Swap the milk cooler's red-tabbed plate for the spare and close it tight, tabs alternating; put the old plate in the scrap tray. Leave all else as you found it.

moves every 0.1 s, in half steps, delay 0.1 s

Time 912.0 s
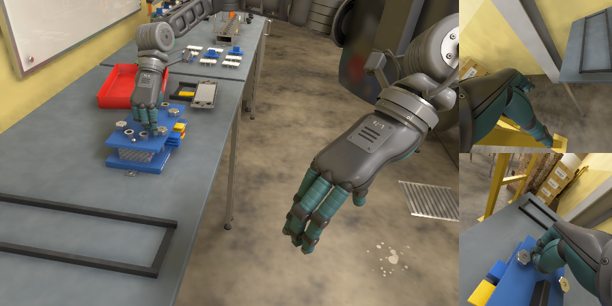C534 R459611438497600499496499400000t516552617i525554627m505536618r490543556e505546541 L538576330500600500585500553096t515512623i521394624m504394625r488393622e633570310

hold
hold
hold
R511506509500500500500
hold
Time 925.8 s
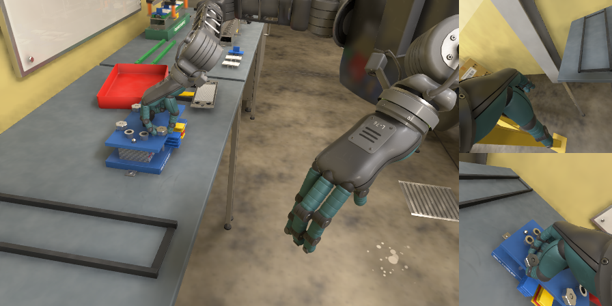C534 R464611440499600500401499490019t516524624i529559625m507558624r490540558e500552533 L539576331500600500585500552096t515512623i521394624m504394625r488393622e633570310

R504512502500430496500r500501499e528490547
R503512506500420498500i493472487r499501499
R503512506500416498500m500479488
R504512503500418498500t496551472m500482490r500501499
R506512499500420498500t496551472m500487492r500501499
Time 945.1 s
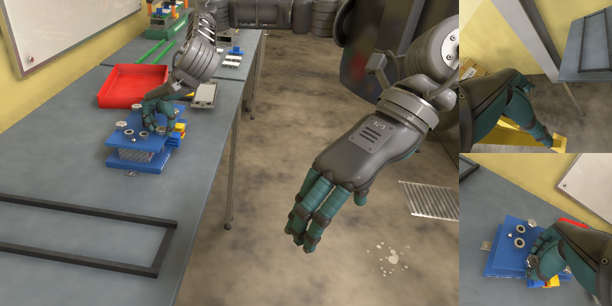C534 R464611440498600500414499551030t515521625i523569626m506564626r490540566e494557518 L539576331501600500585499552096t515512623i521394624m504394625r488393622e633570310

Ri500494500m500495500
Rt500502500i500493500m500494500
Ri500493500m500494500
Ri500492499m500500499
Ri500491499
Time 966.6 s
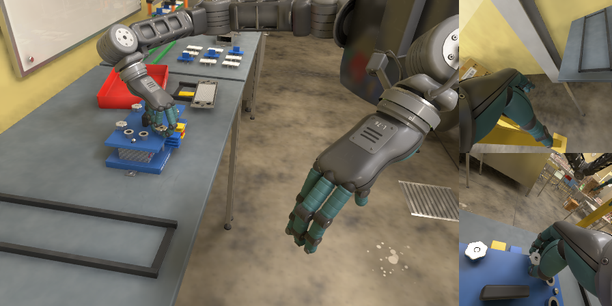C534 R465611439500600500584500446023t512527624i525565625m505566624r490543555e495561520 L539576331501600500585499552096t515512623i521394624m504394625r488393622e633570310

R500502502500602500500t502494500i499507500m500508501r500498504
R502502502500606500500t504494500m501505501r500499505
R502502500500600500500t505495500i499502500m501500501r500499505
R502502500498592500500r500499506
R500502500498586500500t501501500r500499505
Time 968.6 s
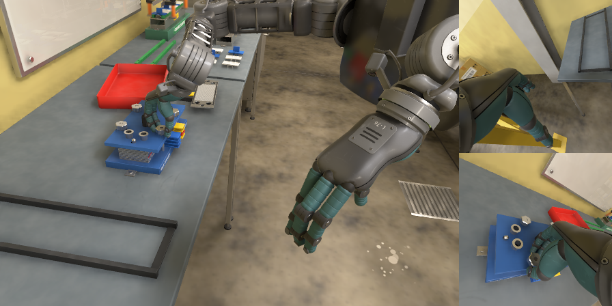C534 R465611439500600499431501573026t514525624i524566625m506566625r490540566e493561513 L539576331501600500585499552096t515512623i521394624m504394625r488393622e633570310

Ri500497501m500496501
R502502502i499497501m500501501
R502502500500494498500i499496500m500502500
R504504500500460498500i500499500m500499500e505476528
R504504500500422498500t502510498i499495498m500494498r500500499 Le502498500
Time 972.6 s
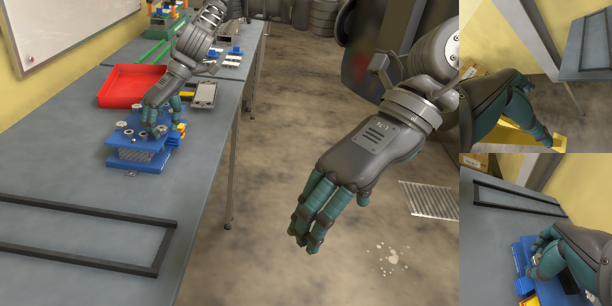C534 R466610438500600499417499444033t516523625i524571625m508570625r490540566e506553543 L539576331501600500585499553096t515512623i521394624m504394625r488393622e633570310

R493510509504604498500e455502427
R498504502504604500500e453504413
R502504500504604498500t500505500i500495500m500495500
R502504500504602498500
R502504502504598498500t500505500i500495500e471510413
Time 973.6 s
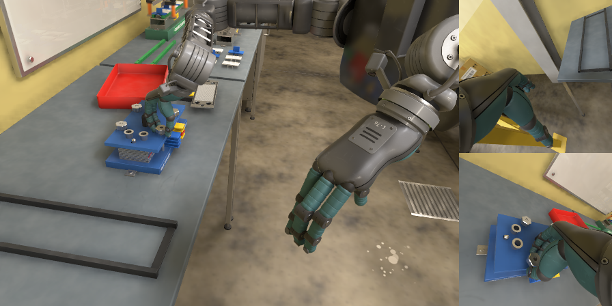C534 R465611439500600500425500566025t515525624i524566625m507564625r490540566e492555513 L539576331501600500585499552096t515512623i521394624m504394625r488393622e633570310

R500502500500458498500t502526492i499488497m499490496e508488533
R500502500500414498500t502526491i498487496m499489495r500500497
R500502500498390500500i498487496m499489495r500500497
R500502500498384498500e542486598
R502502498498384498500r500500497
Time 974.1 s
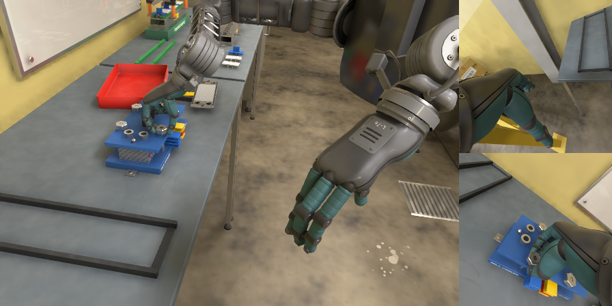C534 R465611439500600500401500512021t515528624i523565625m505563624r490540562e496553525 L539576331501600500585499552096t515512623i521394624m504394625r488393622e633570310

R504502498498386498500i499486496m500491497r500501497
R504502498496396500500e539492560
R504502498496408498500t502524492r500501497
R504502498498416498500
R504500500498422498500
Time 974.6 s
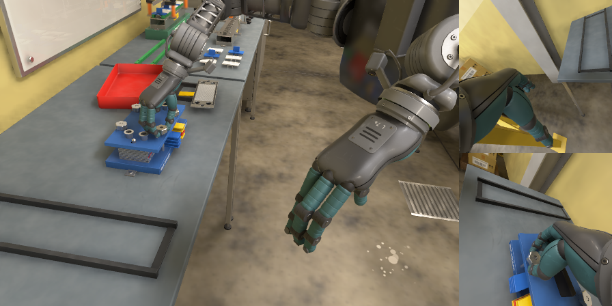C534 R464611440500600501432501427019t514529624i525566625m505562625r490541557e507551543 L539576331500600500585499552096t515512623i521394624m504394625r488393622e633570310

R506500497498422498500i497484495m501492496r500501499
R505502495498422500500
R505500495500422500500
R506500497500420498500
R504500498500416498500
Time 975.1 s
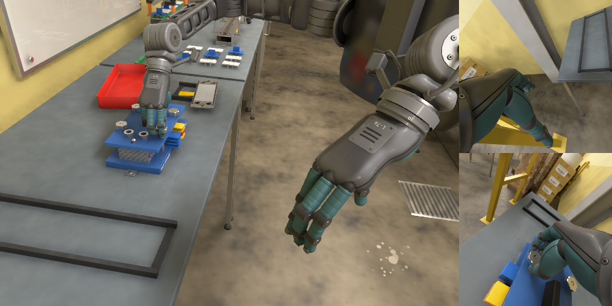C534 R464611439499600501495501400019t512530624i525566626m505563625r490542556e506552543 L539576331501600500585499553096t515512623i521394624m504394625r488393622e633570310

R506500499500402498500
R506500499500390498500t506522493m500490496r500501500
R504500502500386498500
R504498502500398498500t504515496i497490497m500493497
R504498503502438498500t500504499i499498499m500499499r500499500
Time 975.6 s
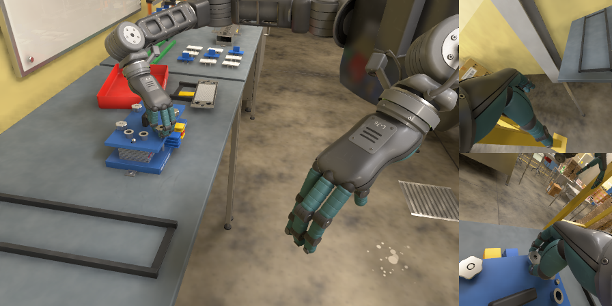C534 R464611439499600499576500436019t512530624i525566626m505563625r490543556e497555526 L539576331501600500585500553096t515512623i521394624m504394625r488393622e633570310

R504500503502490500500t499499500i500502500m500502500
R505500505502546500500t499497499i501504500m500504500
R503500506502586500500t500495499i501506500m500507500r500500501
R502500504502604498500t503495500i500505500m501507500r500499505
R502500500500604498500t503496501i499502500r500498506e542484580
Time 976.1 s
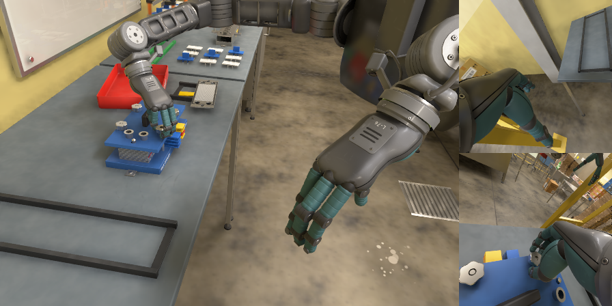C534 R465611439499600501559501419030t511525623i525571625m505569625r490542557e497556527 L539576331501600500585499552096t515512623i521394624m504394625r488393622e633570310

R500498498500598500500t503498501r500498506
R500498500500592500500i499499500m501500501r500499505
R502500500500584500500r500500504
R502500500500578500500m500499500
R502500500500574500500
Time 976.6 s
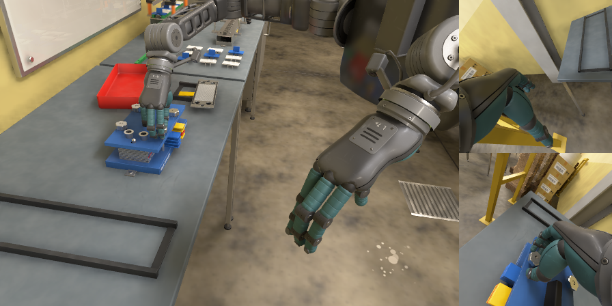C534 R465611439500600501478501402034t514522624i524571625m507572625r490540565e506553543 L539576331501600500585499552096t515512623i521394624m504394625r488393622e633570310

R500502500500576500500
R500502500500578500500
R496502502502582500500
R491502505504590500500m498502501
R487504510504600500500m498502501
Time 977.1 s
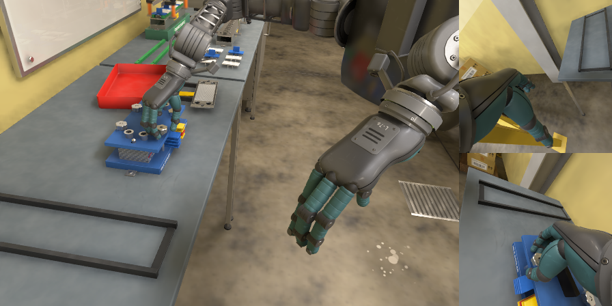C534 R467610438500600499421500439034t514522624i524571625m508570625r490540566e507553543 L539576331501600500585499553096t515512623i521394624m504394625r488393622e633569310

R489508511504608498500e458510435
R498504502502608500500e452504415
R500504500504606500500
R500502500504606498500t501505500i500495500m500495500
R502502502504606498500e469510405
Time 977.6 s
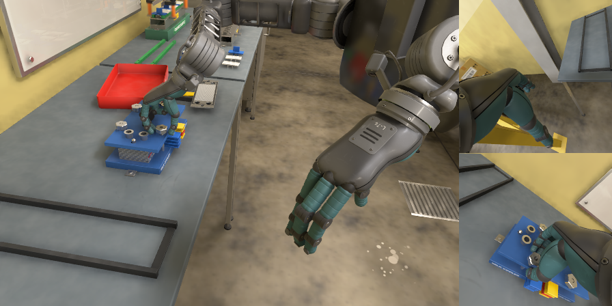C534 R465611439500600499404500529034t514522624i524571625m506571625r490540566e497555526 L539576331501600500585500553096t515512623i521394624m504394625r488393622e633570310

R503504506504594498500t500505500i500494500m499495500e476486418
R500502502504556500500t500499500i500495500m500495500
R500502502t500499500i499500500m500495500
Ri500501500m500495500
Rt501508499i499497499m500498499
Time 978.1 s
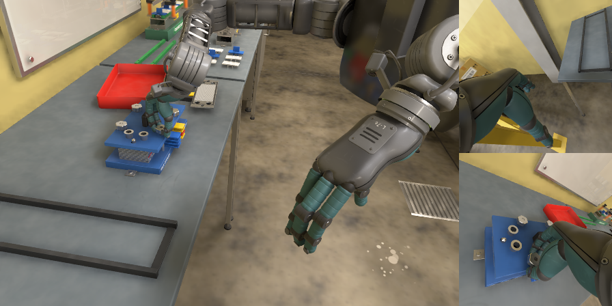C534 R465611439500600500433500574025t515524625i524565625m506564626r490540566e492555510 L539576331501600500585499552096t515512623i521394624m504394625r488393622e633570310

R502502500500486500500t501518496i499491498m500495498r500500497e501484510
R500500500498450498500t502525492i498487496m499491495e509472539
R500500500498414498500t501522493r500500497
R500502500498398498500t501522493i498487496m500490496r500500497
R502502500498394500500t501521494i499488497
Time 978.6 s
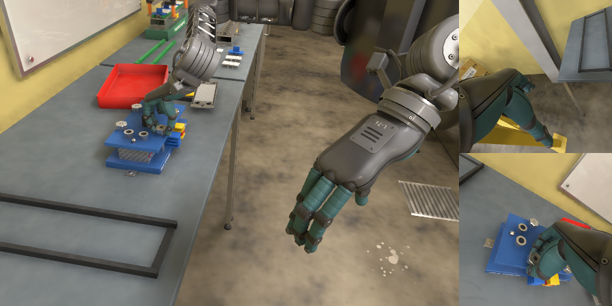C534 R465611439500600500408500540021t516527624i523564625m505562625r490540563e493551518 L539576331501600500585499552096t515512623i521394624m504394625r488393622e634569310

R502502500498394500500t500521494m500492497r500500497
R504502500498396498500r500501497
R504502500498398498500
R504502500498400498500t499520494m500491496r500501497
R504500500498408498500
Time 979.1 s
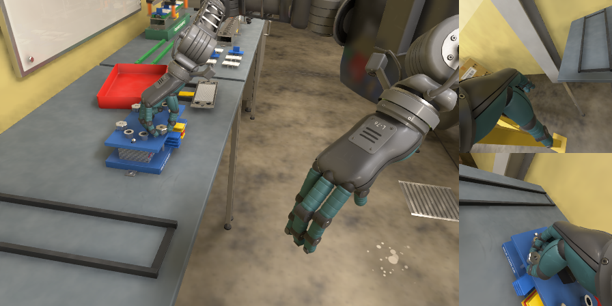C534 R465611439500600501414500449021t515528624i524565626m506563625r490541558e504551540 L539576331500600500585499552096t515512623i521394624m504394625r488393622e634569310

R504500500498418498500
R504500498498422498500t500518495i498486496r500501499
R504500498498424498500
R504500498498424498500
R502498500500422498500e481498476 Le500500498
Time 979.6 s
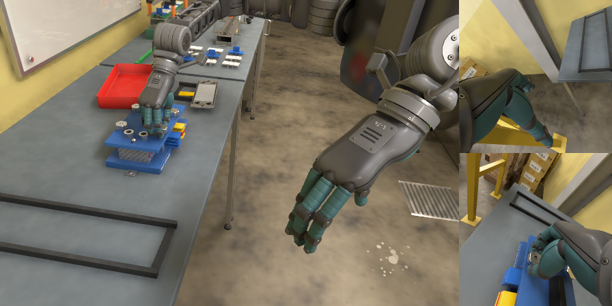C534 R465611439499600500471500404020t514528624i525564626m506564626r490542556e508551545 L539576331501600500585500553096t515512623i521394624m504394625r488393622e634569310

R502498500500418498500
R502496500500416498500
R502494502500408498500
R500494498500398500500t504519494i498491497m500491497r500501500e459502426
R501494494498394500500
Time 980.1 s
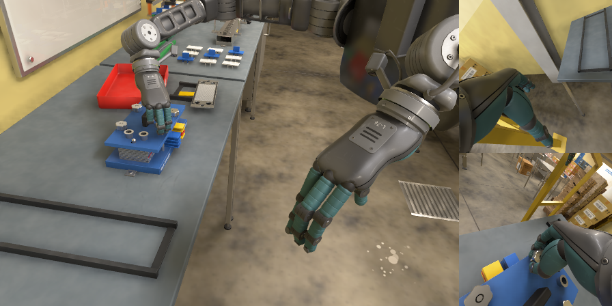C534 R465611440500600500547500412000t514540622i523553623m506556623r490542556e501552535 L539576332501600500585499552096t515512623i521394624m504394625r488393622e633569310

R502494496500404500500t502509497i499497500m500495499
R502494496500442498500
R502496498t501511496i499495499m499495498
Rm499495498
Rt500512496i499494498
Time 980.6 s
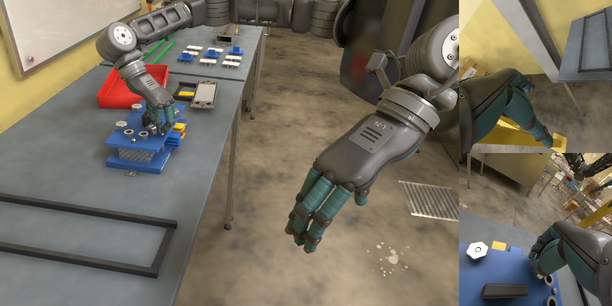C534 R465610440500600500586500449000t517541622i523552624m506553623r490543556e494553520 L539576331501600500585499552096t515512623i521394624m504394625r488393622e633569310

Rt500511496i499496499m500496499
R504502498500498500500t499501499i500503500m501504501r500499502
Rt498486503i501514502m501516504r500497506
R503508496t498478503i502520502m501523504r500498506
R502512498502510500500t498486503i501512502m501514504r500499506
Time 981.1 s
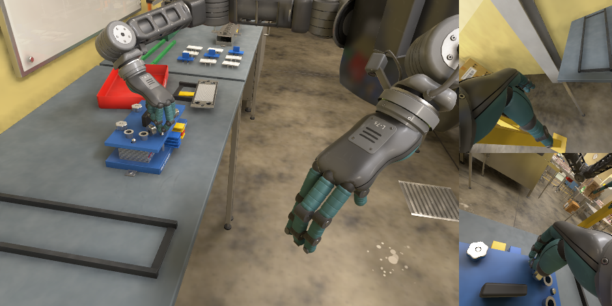C534 R465610439500600499587500450006t516537623i523559625m506558623r490541560e494553519 L539576331501600500585499553096t515512623i521394624m504394625r488393622e633569310

R500508500502550500500t499489501i500509500m500509501r500500505
R500502502502588500500e532488579
R500500504500606500500i500503500
R500500502500608500500
R502500500500598500500
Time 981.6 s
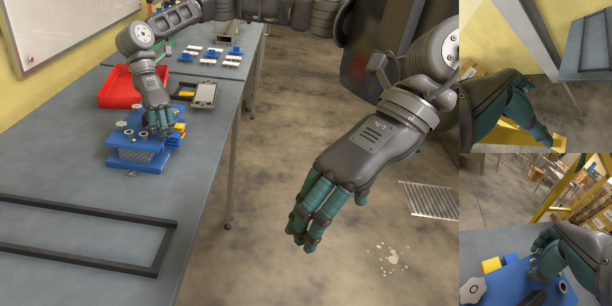C534 R465611439500600501541501409034t515522624i524571625m506571625r490541566e499552532 L539576332501600500585499552096t515512623i521394624m504394625r488393622e633570310

R502500500500588500500
R500500500500582500500
R500500500500576500500
R502502500500574500500
R502502500500574498500e503492508
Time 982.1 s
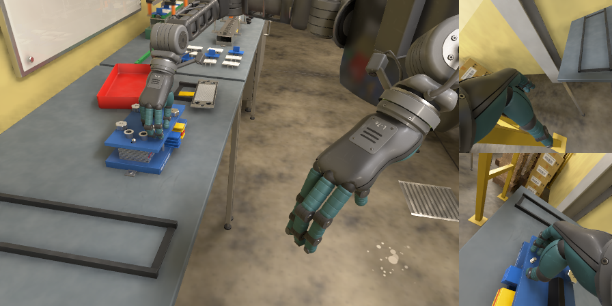C534 R465611439500600501466501406034t515522624i524571626m506572625r490541566e507551544 L539576331501600500585499553096t515512623i521394624m504394625r488393622e633569310

R500502500500576498500
R496502502502578500500t500502500i500498500m499499500e488514485 Le502496500
R491502505502562502500t500506500i500494500m499496500 Le500504500
R491504505m499497501
Rt500505500i500494500m500497501
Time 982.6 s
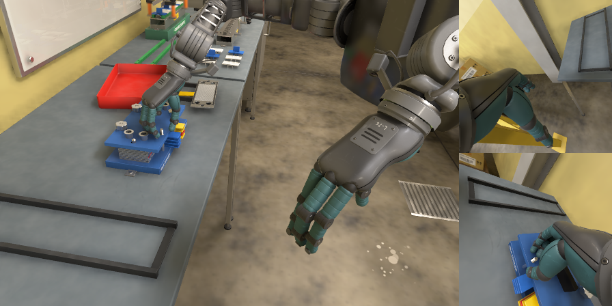C534 R465611439499600499419499442026t515525624i524568626m507566624r490541566e506552543 L539576331501600500585499552096t515512623i521394624m504394625r488393622e634569310

Rt500504500i500494500m500496501
Rt500504500i500494500m500495500
Rt500504500i500494500m500495500
Rt500504500i500494500m500494500
Rt500504500i500493500m500495500
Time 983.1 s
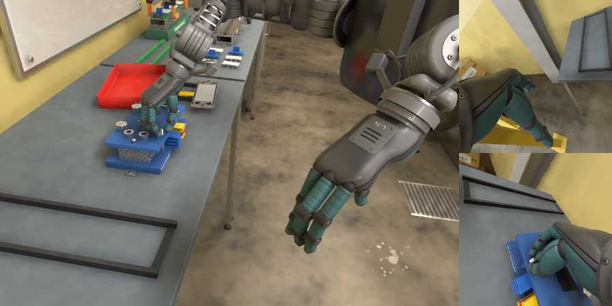C534 R465611439500600500418500442013t515532624i524559626m507560625r490541566e506552542 L539576331501600500585499553096t515512623i521394624m504394625r488393622e633569310

Rt500505500i500493500m500494500
Rt500505500i500494499m500494500
R500502500500496498500t500505500m500495500
R500502500500468498500t500505500m500499499
R502502502500438500500t500503499i499498499m500498499
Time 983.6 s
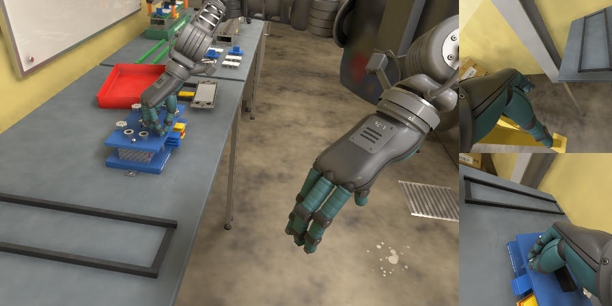C534 R465611439500600500420500439000t515537625i524551625m507552626r490541566e506552542 L539576331501600500585499553096t515512623i521394624m504394625r488393622e633569310

R502500502498424500500t501510496i498495498m499495497r500500498
R500500500498422500500t501516493i497491497m499491496r500500497
R498498498498424500500t501518492i497490496m499490495
R498496498498424502500t501517493r500500497
R497494494498420502500r500500497
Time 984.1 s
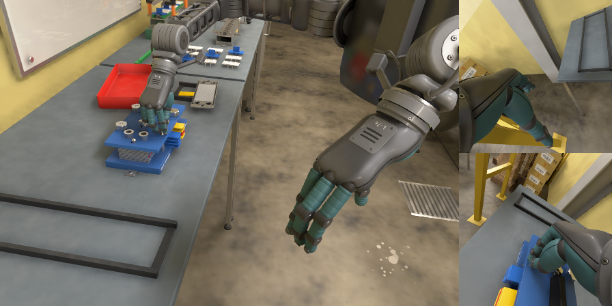C534 R465611440500600501476501403000t516542623i523547624m506547623r490541563e507552544 L539576332501600500585499552096t515512623i521394624m504394625r488393622e633569310

R497494494498416500500
R497492494498406500500r500501497
R499492494498396500500
R501492492498390500500
R503492494500392500500i498492497r500501497
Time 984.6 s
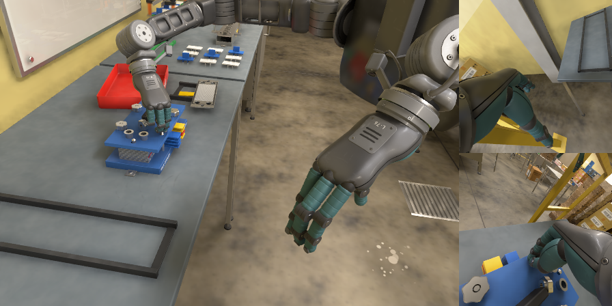C534 R465611440500600500557500418000t516543623i523549625m505544622r490542559e500556533 L539576332501600500585499553096t515512623i521394624m504394625r488393622e633569310

R505492493500424500500
R505496495500466500500
Rr500501499
R505498495m500499500
hold
Rt500510496i498497499m500504502r500499501
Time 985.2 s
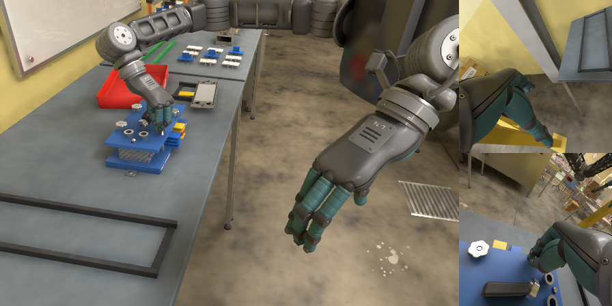C534 R464610440500600499586500449000t516542623i524548625m505543621r490543556e494558520 L539576332500600500585499552096t515512623i521394624m504394625r488393622e633569310

R505498495502498500500t499495500i500509501m501517504r500498506
R505502495t499481501i501520501m501524504
R505506495500502500500t499487502i501514501m501517505r500497507
R504510500502536500500t499487501i500514499m501519503r500499505
R500502502502578500500t499493500i499508499m500510501r500499504
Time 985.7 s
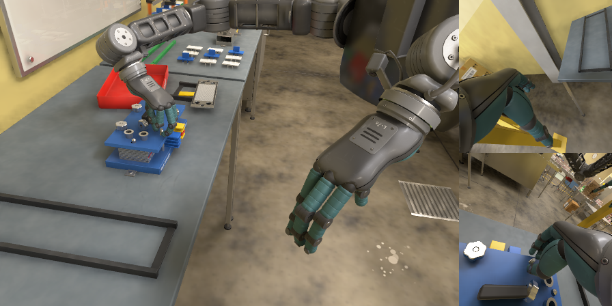C534 R465611439500600499585500447020t515528625i525565626m506563625r490540563e494558519 L539576331501600500585499553096t515512623i521394624m504394625r488393622e633569310

R498500504502604500500m500508500e539488588
R500500504502610500500t500497500i500503500r500500501
R502500500500602500500
R502500500498592500500
R500500500500584500500
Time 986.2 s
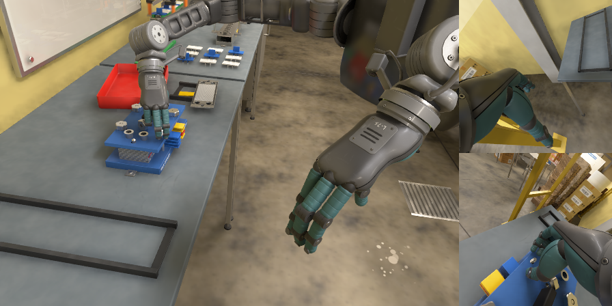C534 R465611439500600501511501401034t515522624i524571625m506572625r490540566e503555538 L539576331501600500585499552096t515512623i521394624m504394625r488393622e633569310

R500500500500580500500
R500500500500578500500
R502502500500578500500
R502502500502578500500
R496502502502580500500t500503500i500499500m499498500
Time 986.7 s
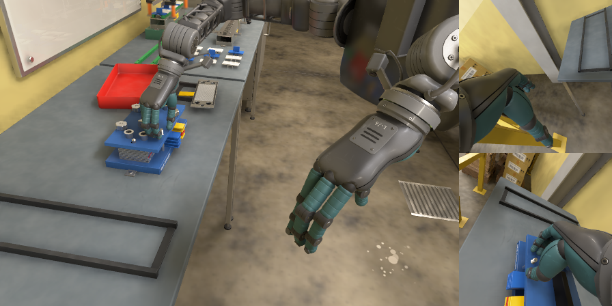C534 R466611439500600500443500418034t515522625i524571625m508572625r490540566e508554545 L539576331501600500585499553096t515512623i521394624m504394625r488393622e633569310

R491502505502562500500t500506500i500495500m498495500e488518481
R491504505502532500500t500506500m499497501
Rt500505500i500495500m500497501
R500502500t500505500i500495500m500496500
Rt500505500i500495500m500495500
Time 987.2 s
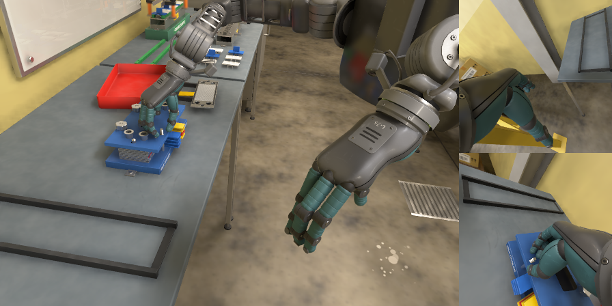C534 R465611439500600500418500443021t515529625i524566625m506564625r490540566e506556543 L539576331501600500585500552096t515512623i521394624m504394625r488393622e633570310

Rt500505500i500495500m500495500
Rt500505500i500495500m500495500
Rt500505500i500495500m500495500
Rt500505500i500495500m500495500
Rt500505500i500494500m500495500
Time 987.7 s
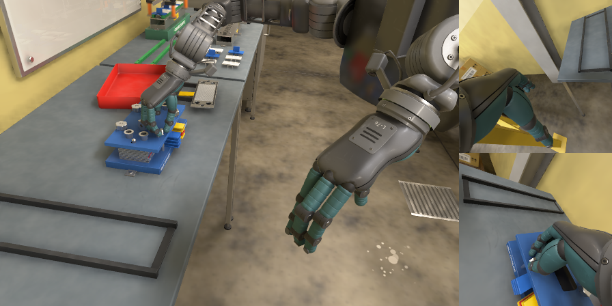C534 R465611439500600500418500443007t515536625i524559626m506557625r490540566e506556542 L539576331501600500585499552096t515512623i521394624m504394625r488393622e633570310

R500502500500478500500t500505500i500494500m500495500
R500502500500446500500t500506500i499494500m500496500
R500500500498424500500t500506498i499498499m500498499
R500500500498420500500t501513494i498496497m499495496r500501498
R500500498498420500500t501520491i498493496m499492495r500500497
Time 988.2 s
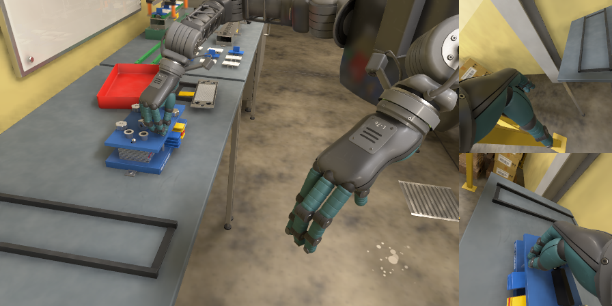C534 R465611439500600501447501415000t516540625i524553626m506553626r490540566e508556545 L539576331501600500585499552096t515512623i521394624m504394625r488393622e633570310

R498498498498420500500i498492496
R498496496498418500500r500500497
R497494494496414500500m500495497r500500497
R497494492498406500500
R499492492498396500500r500501497e457514425
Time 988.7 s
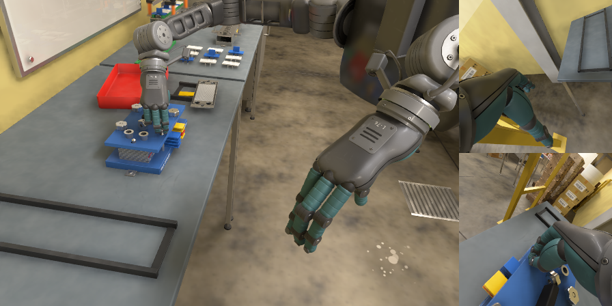C534 R465611440500600501520501402000t517544623i523551624m506548623r490540561e505558540 L539576332501600500585499552096t515512623i521394624m504394625r488393622e633570310

R501490492498390500500e455510413
R503490492498390500500e459508406
R503490494498422498500m500498499r500501497e471502429
R505492493500464498500
hold
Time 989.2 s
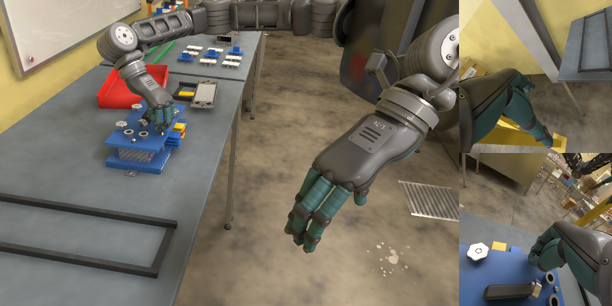C534 R464610440500600499585499448000t518544623i523551624m505543620r490542557e495561521 L539576332501600500585499552096t515512623i521394624m504394625r488393622e633569310

R503498494r500501499
hold
Rt499511494i499496498m500505502r500500501
R503498494500498502500t498496499i500507501m501517505r500499505
R503502494t497481501i501517501m501522505r500500507
R505504493500500500500t497483502i501515502m501521506r500498508
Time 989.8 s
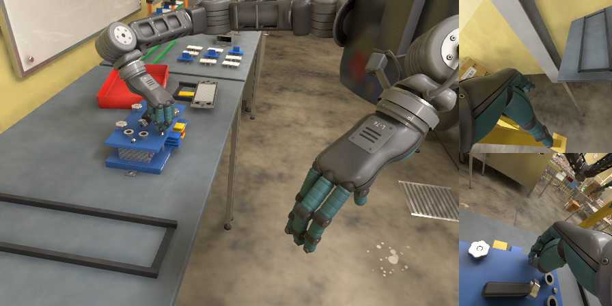C534 R464610440499600499587500450000t518541623i523555624m506547620r490542559e495560519 L539576332501600500585499553096t515512623i521394624m504394625r488393622e633569310

R504510500502532500500t497484501i500512500m500519503r500498506
R500504502502576500500t499492500i500506500m500510501
R498500504502604500500
R500500504500610500500
R500500500500604500500e541478576
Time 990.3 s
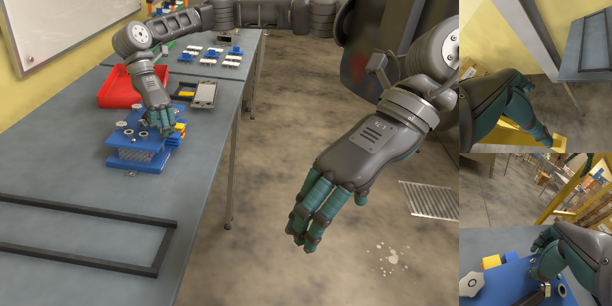C534 R465611439499600501548501412034t515523624i524571625m506572625r490540566e499560530 L539576331501600500585499552096t515512623i521394624m504394625r488393622e633569310

R500500500500594500500
R500500500500586500500
R502500500498582500500m500499500
R502500500500580500500
R502502500500578498500
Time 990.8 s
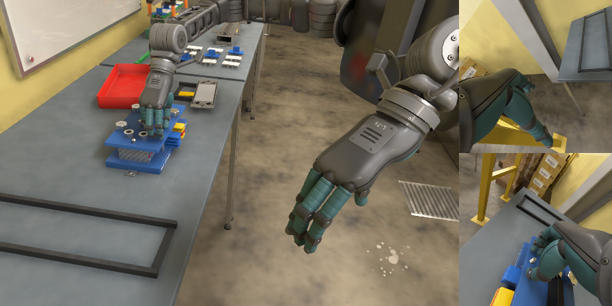C534 R465611439500600501468500405034t515522624i524571625m506571625r490540566e507556544 L539576331501600500585499552096t515512623i521394624m504394625r488393622e633569310

R500502500500580500500
R496502502502582500500t500501500i500499500m499499500e490516485
R493502505502562500500t500505500i500495500m499496500
R490502503502530500500m499497501
Rt500504500i500495500m500497501
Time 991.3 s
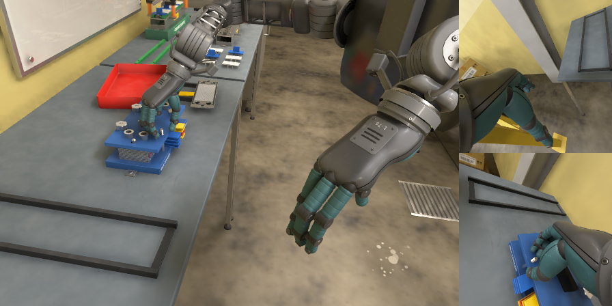C534 R465611439500600500419500442028t515524624i524569625m506566625r490540566e507558543 L539576331501600500585499552096t515512623i521394624m504394625r488393622e633569310

Rt500504500i500495500m500496500
Rt500504500i500495500m500495500
Rt500504500i500495500m500495500
Rt500504500i500494500m500495500
Rt500504500i500494500m500495500
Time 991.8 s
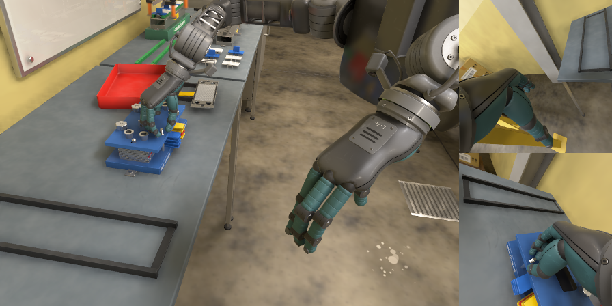C534 R465611439500600500418500443015t515530624i524562626m506559625r490540566e506558542 L539576331501600500585499552096t515512623i521394624m504394625r488393622e633569310

Rt500504500i500494500m500495500
Rt500504500i500494500m500495500
R502502502500492500500t500504500i500494500m500495500
R502502500500462500500t500504500i499494499
R502502502500434500500t500504500m500500499
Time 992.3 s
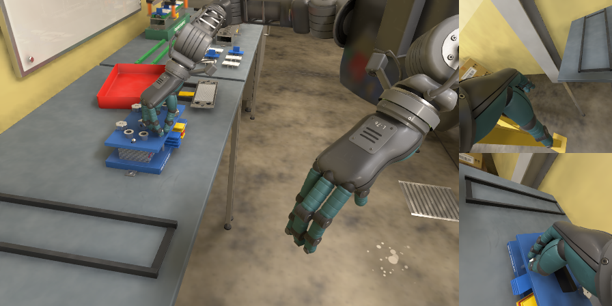C534 R465611439500600500421500438001t515536624i524553626m506552626r490540566e507558543 L539576331501600500585499552096t515512623i521394624m504394625r488393622e633569310

R500500502498420498500t500505500
R500500500498420498500t500506498i499496499m500496498r500500499
R500500498498420500500t501512495i498492497m499492497r500500497
R500498498498416500500t502518492i497489496m499489496
R500496498498412500500r500500497
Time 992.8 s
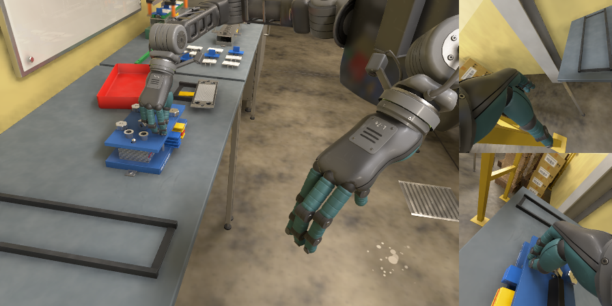C534 R465611439500600501481501402000t516540624i523550625m506550624r490540564e508557544 L539576331501600500585499553096t515512623i521394624m504394625r488393622e633569310

R500494496498408502500r500500497
R500494496498400500500t501516493i498493497m499494497
R501494494498394500500r500500497
R503494494498390500500r500501497
R503494494500406500500
